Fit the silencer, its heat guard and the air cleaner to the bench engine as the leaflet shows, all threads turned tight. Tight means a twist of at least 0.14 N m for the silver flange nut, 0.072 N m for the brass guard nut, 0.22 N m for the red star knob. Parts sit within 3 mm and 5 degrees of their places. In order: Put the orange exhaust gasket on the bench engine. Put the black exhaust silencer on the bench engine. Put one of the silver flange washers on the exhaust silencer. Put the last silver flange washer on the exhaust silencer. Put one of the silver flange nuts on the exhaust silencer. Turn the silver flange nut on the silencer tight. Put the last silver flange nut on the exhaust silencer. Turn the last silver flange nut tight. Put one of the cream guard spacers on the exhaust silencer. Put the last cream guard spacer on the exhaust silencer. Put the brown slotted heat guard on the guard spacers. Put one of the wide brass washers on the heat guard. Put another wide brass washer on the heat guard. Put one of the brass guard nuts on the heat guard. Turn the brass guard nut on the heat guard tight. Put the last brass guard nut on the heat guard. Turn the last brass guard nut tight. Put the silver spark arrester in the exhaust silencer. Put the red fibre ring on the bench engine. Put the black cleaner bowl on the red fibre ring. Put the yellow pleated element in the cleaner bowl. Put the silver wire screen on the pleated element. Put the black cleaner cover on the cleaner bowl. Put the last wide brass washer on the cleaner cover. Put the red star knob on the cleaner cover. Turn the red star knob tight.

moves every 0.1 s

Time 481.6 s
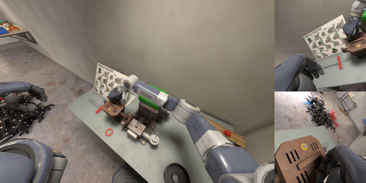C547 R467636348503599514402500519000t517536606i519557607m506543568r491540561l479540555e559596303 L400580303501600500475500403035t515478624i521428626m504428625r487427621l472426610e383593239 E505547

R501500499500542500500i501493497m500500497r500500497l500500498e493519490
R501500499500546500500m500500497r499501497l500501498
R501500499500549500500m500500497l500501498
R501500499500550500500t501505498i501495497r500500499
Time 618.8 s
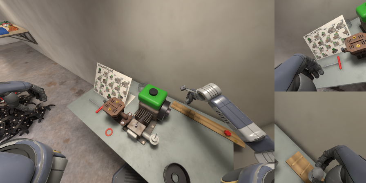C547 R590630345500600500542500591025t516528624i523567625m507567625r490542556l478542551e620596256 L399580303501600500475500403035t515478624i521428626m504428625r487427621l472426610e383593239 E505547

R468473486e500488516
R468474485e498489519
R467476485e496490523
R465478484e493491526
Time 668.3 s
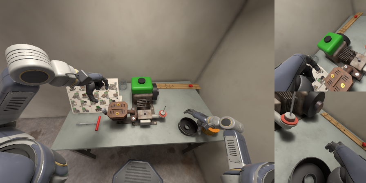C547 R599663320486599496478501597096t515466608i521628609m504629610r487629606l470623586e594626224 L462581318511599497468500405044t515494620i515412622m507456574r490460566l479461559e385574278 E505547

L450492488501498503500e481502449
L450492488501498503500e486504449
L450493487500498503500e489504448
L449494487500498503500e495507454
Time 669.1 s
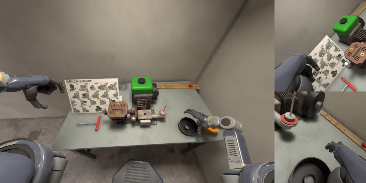C547 R599662320487599496478501598096t515466608i521628609m504629610r487629606l470623586e595626224 L414576307503600500474500404044t515494620i515412622m507456574r490460566l479461559e379582240 E505547

L455502488e505509478
L464507490500499502500
L475510493e506514495
L488506496e504510501
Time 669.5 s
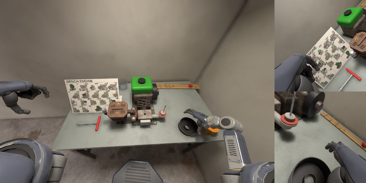C547 R599662320487599496478500598096t515466608i521628609m504629610r487629606l470623586e595626224 L400580303501600500475500403044t515494620i515412622m507456574r490460566l479461559e382588233 E505547

hold
hold
hold
hold
hold
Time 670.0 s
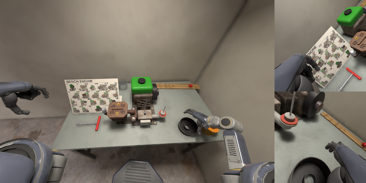C547 R599663320487599496478501598096t515466608i521628609m504629610r487629606l470623586e594626224 L400580303501600499475500403044t515494620i515412622m507456574r490460566l479461559e382589233 E505547

L501500499
hold
L501499499
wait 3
R501506499
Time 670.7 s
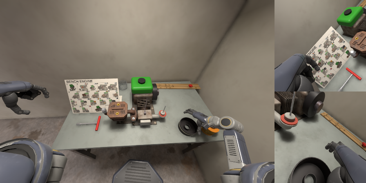C547 R599663320487599496478501598096t515466608i521628609m504629610r487629606l470623586e594626224 L400580303501600500475500403044t515494620i515412622m507456574r490460566l479461559e382589233 E505547

R502513499
R502516498501500500500
R501517498
R500516499
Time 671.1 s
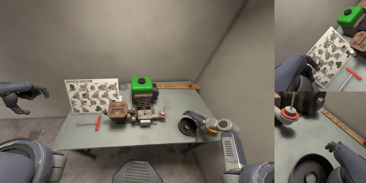C547 R600669320487599497478500597096t515466608i521628609m504629610r487629606l470623586e591628224 L400580303501600500475500403044t515494620i515412622m507456574r490460566l479461559e382589233 E505547

R500514499
R500512499
R501509499
hold
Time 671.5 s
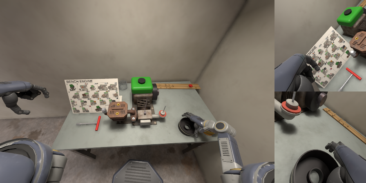C547 R600675320487599497478500597096t515466608i521628609m504629610r487629606l470623586e590629224 L400580303501600500475500403044t515494620i515412622m507456574r490460566l479461559e382589233 E505547

hold
Rt500503503i500494505m500496504r500496503l501496505
R500500499t500510508i500486510m500488509r500489509l502489511
Rt500513509i500486510m500488509r500489509l501488511
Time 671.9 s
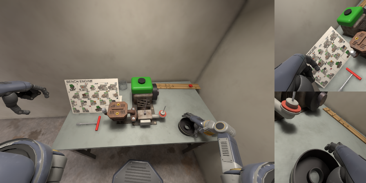C547 R600675320487599497478500597096t515467610i521625611m504627612r487627608l471620589e590629224 L400580303501600500475500403044t515494620i515412622m507456574r490460566l479461559e382589233 E505547

Ri500487509m500487509r500489508l501494505
Rt501503503i500498501m500500499l500498501
Rt500500499i500495501m500501498
Rt500505502i500492502m500500498
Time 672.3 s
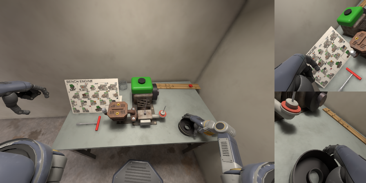C547 R600675320487599498478499598096t515474616i521618618m504618619r487614617l472611597e590629224 L400580303501600500475500403044t515494620i515412622m507456574r490460566l479461559e382589233 E505547

Rt500508502m500497500
R500500499t500510504i500490504m500494503r500499501l500499502
Rt500511504i500488505m500493503r500496503l500496504
Ri499486506
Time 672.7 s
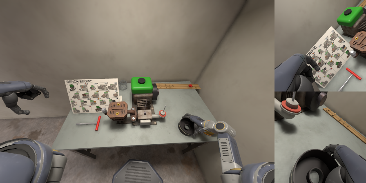C547 R600675320487599498478499598096t516478617i521617617m504617618r487613618l472610598e589629224 L400580303501600500475500403044t515494620i515412622m507456574r490460566l479461559e382589234 E505547

Rt498508503m500493503r500496502
Rr500496501
R500499499
R500494499
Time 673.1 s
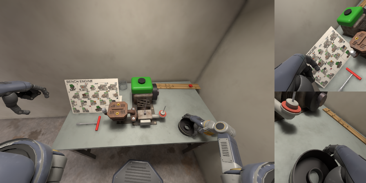C547 R600675320487599498478499598096t516478617i521617618m504617619r487612619l472606601e589629224 L400580303501600500475500403044t515494620i515412622m507456574r490460566l479461559e382589234 E505547

R500488500
R500479500
R500472499t497508503i500487505m501494502r501498501e513494499
R498465500
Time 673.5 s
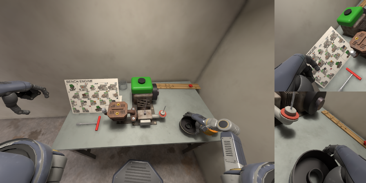C547 R600668320487599497478500598096t516478617i521616618m504616620r487611619l472606601e592627224 L400580303501600499475500403044t515494620i515412622m507456574r490460566l479461559e382589233 E505547

R495460501
R491456503
R486454505m500495501r501497501
R481454507e522486513
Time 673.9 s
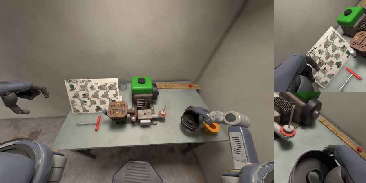C547 R596647321487599497478500598096t515477617i522616619m504616620r488611620l472606601e599623227 L400579303501600500475500403044t515494620i515412622m507456574r490460566l479461559e382589233 E505547

R477456508e522484516
R472460510500500501500e519486521
R468464511e517486526
R465468513e515486530
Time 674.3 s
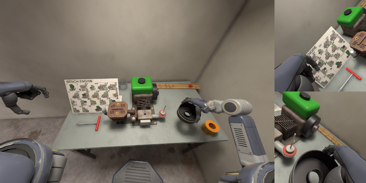C547 R584630326487599497478500597096t515477617i522616619m504616620r488611620l472606601e608616236 L400579303501600500475500403044t515494620i515412622m507456574r490460566l479461559e382589233 E505547

R462472515e512486535
R459477515e507487538
R457482516t498508502i498488504r501496501e503487539
R458488516e498489538
